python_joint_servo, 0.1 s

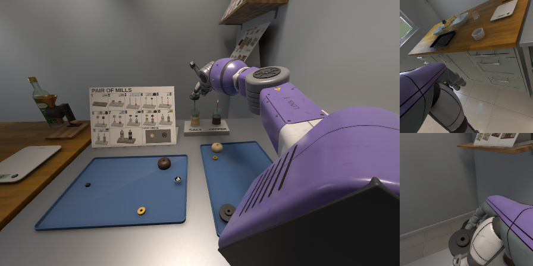R joints -44 120 58 42 81 -40 89, 645 -668 1114, 66 7 -75, 12 -99 1, 31, tips 14 15 124, 15 77 125, 6 45 63, -10 43 56. L joints 13 66 65 113 81 -108 1, 328 498 1136, 0 0 -100, -100 0 0, 96, tips 15 12 123, 21 -106 124, 4 -106 125, -13 -107 122. Torso joints 436. Base. Head -52 31. Camera 140 -71 1343, 53 -67 -51, -78 -62 0
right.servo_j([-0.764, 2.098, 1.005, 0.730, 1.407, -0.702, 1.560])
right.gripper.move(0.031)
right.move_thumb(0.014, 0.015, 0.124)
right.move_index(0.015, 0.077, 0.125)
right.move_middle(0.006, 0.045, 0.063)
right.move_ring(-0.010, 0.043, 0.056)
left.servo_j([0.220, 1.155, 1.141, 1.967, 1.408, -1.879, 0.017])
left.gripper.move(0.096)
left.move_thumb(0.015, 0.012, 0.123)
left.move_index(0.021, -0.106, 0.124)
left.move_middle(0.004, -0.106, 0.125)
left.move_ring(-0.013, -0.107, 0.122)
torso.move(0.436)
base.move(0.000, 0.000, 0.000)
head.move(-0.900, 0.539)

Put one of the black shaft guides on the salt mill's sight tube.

right.servo_j([-0.774, 2.096, 1.001, 0.734, 1.404, -0.690, 1.571])
right.gripper.move(0.017)
right.move_thumb(0.016, 0.030, 0.122)
right.move_index(0.017, 0.063, 0.123)
right.move_ring(-0.010, 0.042, 0.056)
head.move(-0.898, 0.539)
